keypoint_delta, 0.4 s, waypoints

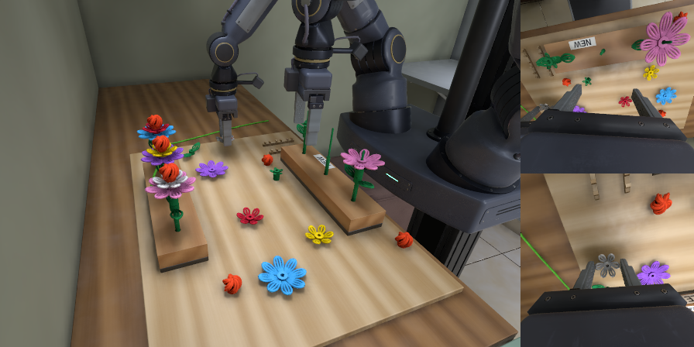R -86 375 791, 0 100 0, 26 0 -96, 47. L 94 258 594, 0 100 0, 12 0 -99, 94. Base. Camera 432, 1 53 85, 100 -2 0

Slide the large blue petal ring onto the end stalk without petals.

R603440393501500500501500500 L470559353509500502492499499
